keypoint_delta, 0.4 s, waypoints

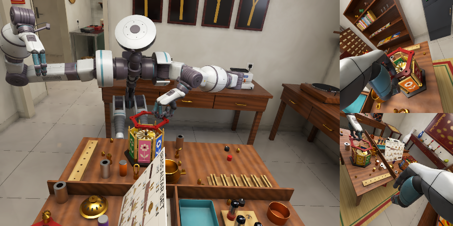R -584 321 998, 0 100 0, 58 0 -81, 24, tips 21 35 153, 30 80 155, 6 81 154. L 7 515 966, -6 100 -4, 85 8 52, 0, tips 23 -43 132, 27 -74 135, 8 -50 80. Base. Camera 1475, 4 44 90, 100 -8 0

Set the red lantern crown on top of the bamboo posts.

R501500500500500501500500501t501499500i500500500m500500500 L487521500501501499493499495t503488494i502512493m500500500 B500500500
